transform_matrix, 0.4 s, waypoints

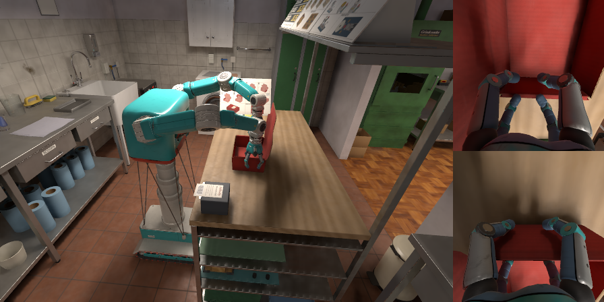R 544 -167 45, 1 -5 -100, -70 71 -4, 60, tips 0 -37 123, 38 0 123, 0 36 123, -36 0 123. L 552 50 95, 1 -9 -100, -69 -72 5, 42, tips 0 28 123, 28 0 123, 0 -28 123, -28 0 123. Base. Camera 479 -1111 688, -7 85 -52, 100 10 3
right matrix: -0.716 -0.698 0.006 0.544 -0.698 0.715 -0.045 -0.167 0.027 -0.037 -0.999 0.045; gripper: 0.060; thumb: 0.000 -0.037 0.123; index: 0.038 0.000 0.123; middle: 0.000 0.036 0.123; ring: -0.036 0.000 0.123
left matrix: 0.720 -0.694 0.014 0.552 -0.691 -0.718 -0.087 0.050 0.070 0.053 -0.996 0.095; gripper: 0.042; thumb: 0.000 0.028 0.123; index: 0.028 0.000 0.123; middle: 0.000 -0.028 0.123; ring: -0.028 0.000 0.123
base: 0.000 0.000 0.000

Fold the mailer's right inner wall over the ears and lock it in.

right matrix: -0.715 -0.699 0.008 0.545 -0.698 0.713 -0.072 -0.166 0.045 -0.057 -0.997 0.042; middle: 0.000 0.036 0.124; ring: -0.037 0.000 0.123
left matrix: 0.718 -0.696 0.010 0.552 -0.692 -0.716 -0.091 0.051 0.071 0.059 -0.996 0.085; gripper: 0.045; middle: 0.000 -0.031 0.124; ring: -0.038 0.000 0.125
